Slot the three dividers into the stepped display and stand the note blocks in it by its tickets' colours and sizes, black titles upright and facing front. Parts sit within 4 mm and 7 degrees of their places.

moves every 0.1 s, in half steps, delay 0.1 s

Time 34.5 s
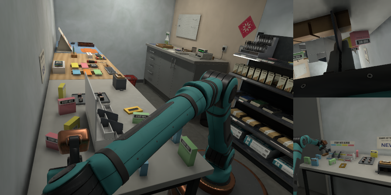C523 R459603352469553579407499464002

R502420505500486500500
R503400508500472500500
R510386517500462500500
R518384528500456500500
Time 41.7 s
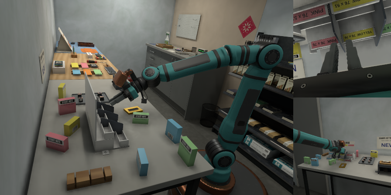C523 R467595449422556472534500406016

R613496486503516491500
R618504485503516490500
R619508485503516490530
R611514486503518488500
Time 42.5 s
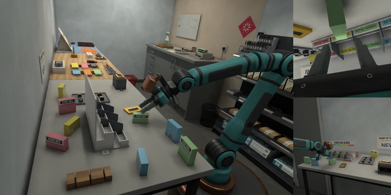C523 R503597444425566491513500401046

hold
hold
hold
R490514499
R478532498
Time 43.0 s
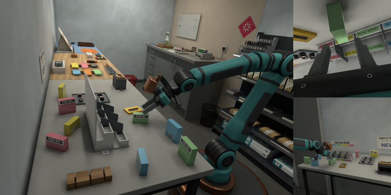C523 R505598444427568494507500400046

R472542498
R474536498
R486522499
R494510500
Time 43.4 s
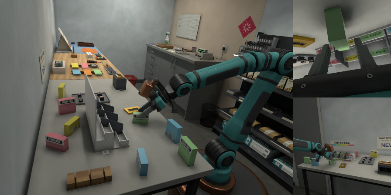C523 R501604444427568494508500400046

hold
hold
R500498500500500500473
hold
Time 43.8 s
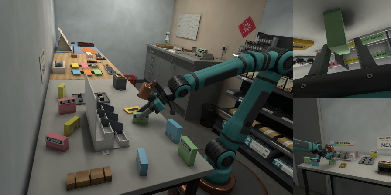C523 R500605444427568494508500400045

hold
hold
hold
R502498502500500500495
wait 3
R498488496502496500500
R495476488502490500500
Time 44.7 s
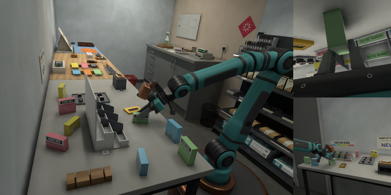C523 R500605444427568494508500400023

R490472477500478498500
R485474470500468498500
R478474465500462498500
R476474463500460498500
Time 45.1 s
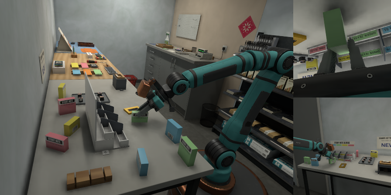C523 R498602441429569487519500402023

R476474463500458498500
R476474463501456498500
R475474465503454499500
R476476467503454499500
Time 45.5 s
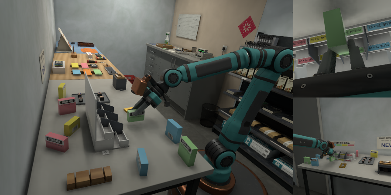C523 R493598434436570470543500409023

R477476471502454501500
R479476474500454500500
R480478477500454500500
R479480482501456498500
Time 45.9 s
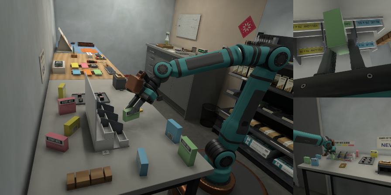C523 R489594428447571454566501425023

R480482483501456499500
R481482484502456499500
R484484485503456500500
R486484485503456501500
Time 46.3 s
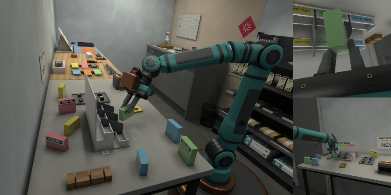C523 R485591425462572443584501446023

R487486484503456501500
R489486485502454499500
R491488487504454499500
R491488486504456499500
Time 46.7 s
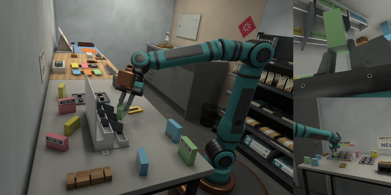C523 R482588422478573436596503471023

R493488487502456500500
R494488487502456500500
R495490488502456500500
R496490490502456502500
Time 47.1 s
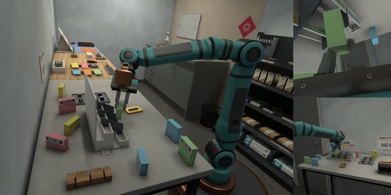C523 R480587420497575434600503498023

R498492492502456502500
R501494494502456500500
R503496496502462500500
R504496499502468501500
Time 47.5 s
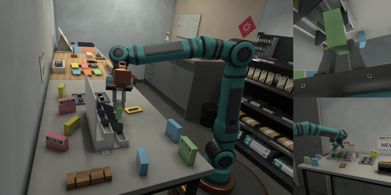C523 R480586418514576436597504525023

hold
R504496500500492500500
R503498499
hold
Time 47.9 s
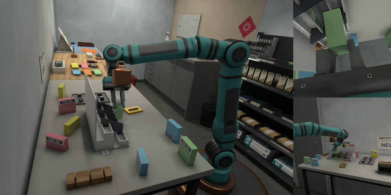C523 R480586418522576439592504539023

hold
R502506501
R502516501
R500520500
R502516496
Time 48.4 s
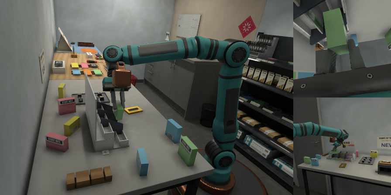C523 R480587418523576439592504539023

R503512497
R503512499498500499500
R500520504489500495500
R496534509480498492500
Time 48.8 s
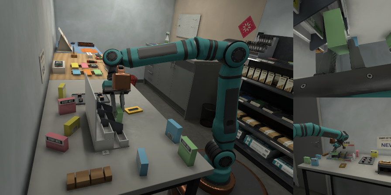C523 R480590418523576439592503539023

R497546507482498492500
R500550506
R502544501
R504536500
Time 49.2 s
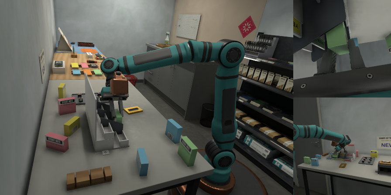C523 R479598419526568432592503539023

R503526499
R503516499
hold
hold
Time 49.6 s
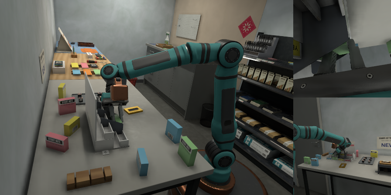C523 R479603419526569432592503539023

R502498501
hold
hold
R500498500500500500516
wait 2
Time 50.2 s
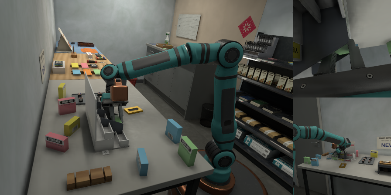C523 R479604419526568432592503539023

R503498499
hold
hold
R500482504
R501464507
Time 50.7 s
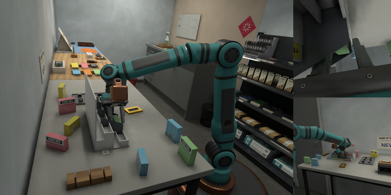C523 R479604419526568432592503539039

R510444502498504499500
R523434488496506498500
R540430461493510497500
R555436434491512494506
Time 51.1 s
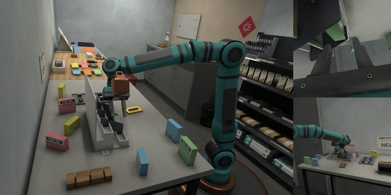C523 R481594419525567431593503537039

R566454412490514494500
R569474397489514494500
R571496391489514494500
R567510387491512495500
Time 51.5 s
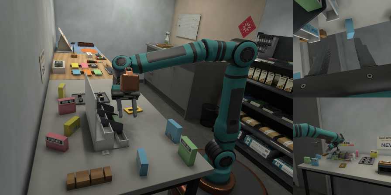C523 R492587403522562425596502529045

R564524387493512496500
R557534389494510498500
R547542403494508499500
R535546420
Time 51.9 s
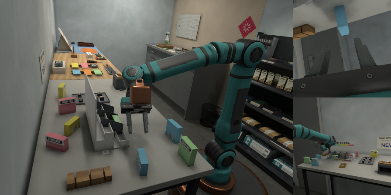C523 R503592383518559421598500522045

R519532451
R509516477
hold
hold
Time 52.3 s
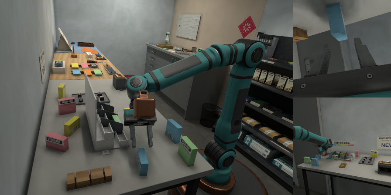C523 R506597374517558420598500521045

hold
hold
hold
R502498502
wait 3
R504520482
R508540465
R510552455
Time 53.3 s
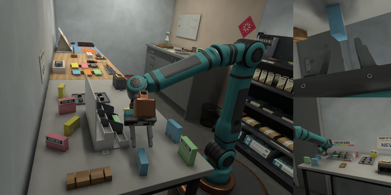C523 R506598374517558420598500521045

R509546459
R507528475
R504514489
R503502497
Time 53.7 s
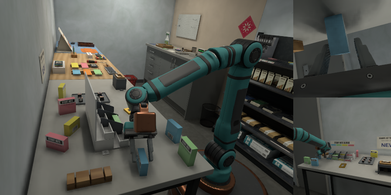C523 R507607367517558420598500521045

hold
R502498500500500500474
hold
hold
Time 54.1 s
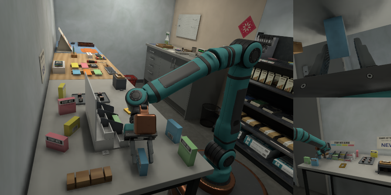C523 R508607366517558420598500521035

hold
hold
R502498500500500500495
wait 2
R500486502498508500500
R498476502498516500500
R493470505500528500500
